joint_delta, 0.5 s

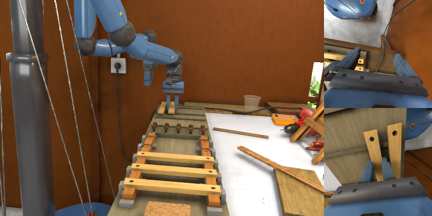R joints -40 26 53 0 -79 -37, 461 107 50, 0 0 -100, -98 22 0, 25. L joints 18 -9 114 0 -105 -30, 364 305 137, 0 -1 -100, 21 98 -1, 94. Torso joints 814. Base. Camera 241 -1128 349, 13 96 -24, 99 -13 4

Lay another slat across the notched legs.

R549395739500365561475 L499500500500500501500 B500500500
